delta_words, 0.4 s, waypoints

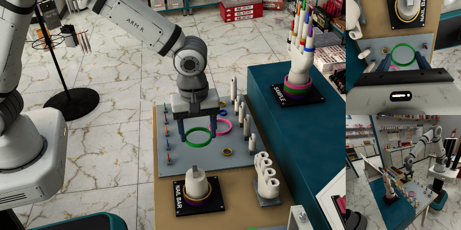R 0 554 641, 0 100 0, -100 0 -6, 67. Camera 649, -7 60 80, 99 12 0

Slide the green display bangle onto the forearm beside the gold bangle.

R left 9 up 35 near 78 tipaway 0 close 4
